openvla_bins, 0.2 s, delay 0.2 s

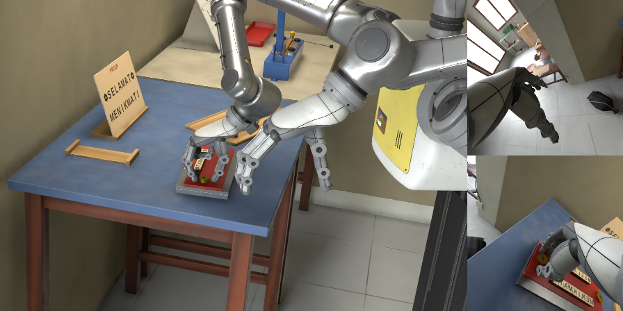R -66 47 1821, -8 91 40, -99 -12 8, 29, tips 15 28 134, 26 73 135, 7 73 135, -11 43 71. L 76 37 1147, -8 91 40, 98 1 18, 104, tips 9 10 133, 25 -112 135, 6 -113 135, -11 -113 131. Base. Camera 815, 9 -91 -40

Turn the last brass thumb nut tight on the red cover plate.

128 128 128 128 128 128 27 129 133 128 128 125 128 128 125 128 128 128 128 128 128 128 128 128 128 255 128 128 128 128 128 128 128 128 128 128 128 128 128 128 128
